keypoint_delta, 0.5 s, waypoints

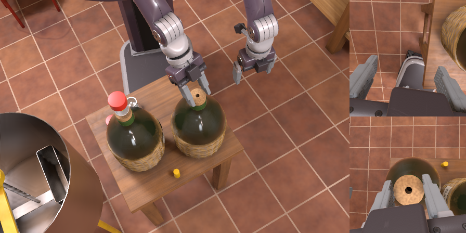R 0 888 472, 32 87 -39, -77 0 -64, 47. L 171 963 584, 0 100 0, -94 0 -34, 94. Base. Camera 1219, -7 91 42, 100 7 0

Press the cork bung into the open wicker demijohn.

R501517498489502495507502510 L500501499501499500501499500 B500500500
